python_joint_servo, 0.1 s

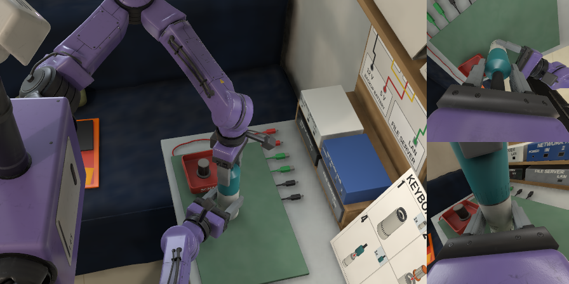R joints 43 5 85 79 -58 34 93, 450 236 74, 59 78 -19, 80 -60 0, 55. L joints 121 53 46 116 -58 -79 -133, 450 233 179, 0 0 -100, -49 -87 0, 53. Torso joints 819. Camera 356 -673 1314, 4 66 -75, 100 -5 1
right.servo_j([0.756, 0.080, 1.477, 1.379, -1.020, 0.598, 1.616])
right.gripper.move(0.055)
left.servo_j([2.119, 0.927, 0.805, 2.026, -1.018, -1.371, -2.320])
left.gripper.move(0.053)
torso.move(0.819)

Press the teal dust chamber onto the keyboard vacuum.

right.servo_j([0.756, 0.079, 1.476, 1.376, -1.020, 0.597, 1.615])
right.gripper.move(0.045)
left.servo_j([2.088, 0.944, 0.841, 2.026, -1.028, -1.396, -2.540])
left.gripper.move(0.043)
